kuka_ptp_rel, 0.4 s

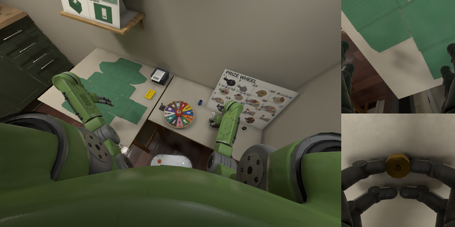R joints 19 -21 44 74 139 120 -149, 401 -309 -1, -2 0 -100, -2 -100 0, 24, tips 19 -20 131, 18 20 130, -18 9 126, -18 -9 126. L joints 42 -11 69 52 125 141 -147, 399 485 146, 0 0 -100, 64 -77 0, 126, tips 18 74 147, 18 -74 147, -18 -74 147, -18 74 147. Torso joints 728. Base. Camera 94 5 793, 43 3 -90, 8 -100 0

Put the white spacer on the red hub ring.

R: PTP_REL {A1 0.10, A2 0.22, A3 -0.18, A4 -0.21, A5 0.13, A6 -0.23, A7 0.03}
R: GRIP(27.3)
R: SET_thumb({thumb_x 0.2, thumb_y -9.8, thumb_z 3.8})
R: SET_index({index_x 0.0, index_y 12.8, index_z 4.9})
R: SET_middle({middle_x 0.0, middle_y 2.7, middle_z -0.1})
R: SET_ring({ring_x 0.0, ring_y -2.7, ring_z 0.0})
